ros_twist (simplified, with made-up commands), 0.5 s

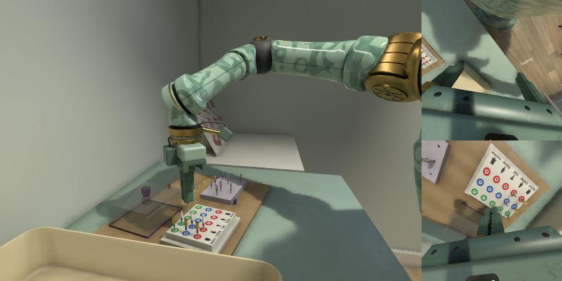R 454 -423 89, 0 0 -100, 0 100 0, 4. L 285 1 319, 0 0 -100, 0 100 0, 110. Base. Camera 611 65 335, -39 -89 -24, -92 40 0

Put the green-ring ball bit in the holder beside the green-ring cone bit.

right_twist: {linear: {x: 0.001, y: 0.003, z: -0.012}, angular: {x: 0.00, y: 0.00, z: 0.00}}
right_gripper: {position: 0.000}
left_twist: {linear: {x: 0.000, y: 0.000, z: 0.000}, angular: {x: 0.00, y: 0.00, z: 0.00}}
left_gripper: {position: 0.110}
cmd_vel: {linear: {x: 0.000, y: 0.000}, angular: {z: 0.000}}
